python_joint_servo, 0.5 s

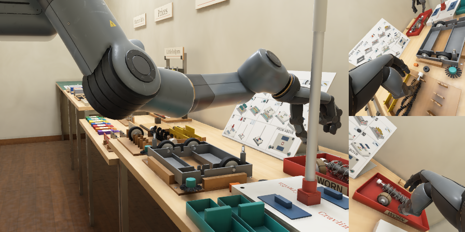R joints 19 26 -31 86 -10 -47 52, 681 -199 956, 33 -3 -94, 94 -6 33, 50, tips 17 13 123, 27 80 125, 6 80 124, -13 41 66. L joints 0 85 -35 126 52 -30 19, 457 291 961, -1 -1 -100, -85 53 1, 38, tips 17 -20 124, 26 -75 125, 6 -75 124, -13 -40 66. Torso joints 796. Base. Camera 84 -846 1130, 34 92 -16, 94 -35 0
right.servo_j([0.335, 0.448, -0.545, 1.495, -0.167, -0.815, 0.909])
right.gripper.move(0.050)
right.move_thumb(0.017, 0.013, 0.123)
right.move_index(0.027, 0.080, 0.125)
right.move_middle(0.006, 0.080, 0.124)
right.move_ring(-0.013, 0.041, 0.066)
left.servo_j([-0.004, 1.485, -0.606, 2.193, 0.906, -0.521, 0.336])
left.gripper.move(0.038)
left.move_thumb(0.017, -0.020, 0.124)
left.move_index(0.026, -0.075, 0.125)
left.move_middle(0.006, -0.075, 0.124)
left.move_ring(-0.013, -0.040, 0.066)
torso.move(0.796)
base.move(0.000, 0.000, 0.000)

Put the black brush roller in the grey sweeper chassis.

right.servo_j([0.211, 0.534, -0.586, 1.911, 0.090, -1.220, 0.761])
right.gripper.move(0.051)
right.move_index(0.026, 0.080, 0.125)
right.move_ring(-0.013, 0.041, 0.067)
left.servo_j([-0.144, 1.243, -0.471, 2.060, 0.496, -0.715, 0.808])
left.gripper.move(0.056)
left.move_thumb(0.017, -0.010, 0.123)
left.move_index(0.026, -0.083, 0.125)
left.move_middle(0.006, -0.083, 0.124)
